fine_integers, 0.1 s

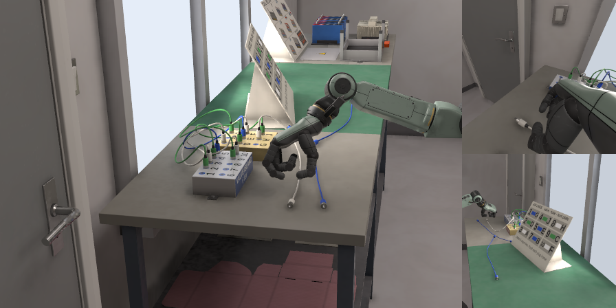R 499 172 46, -7 48 -88, 99 16 0, 13, tips 22 34 128, 23 79 130, 8 52 89, -14 49 79. Base. Camera 274 1637 673, 23 -91 -35, -97 -23 -4
49924,17191,4598,-17687,-20706,-4593,1284,2225,3354,12828,2350,7899,13048,803,5199,8898,-1357,4882,7941,0,0,0

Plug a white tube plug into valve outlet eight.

49807,18050,3898,-17930,-20458,-4765,1296,2224,3336,12829,2350,7903,13043,802,5200,8909,-1335,4897,7888,2,1,-1
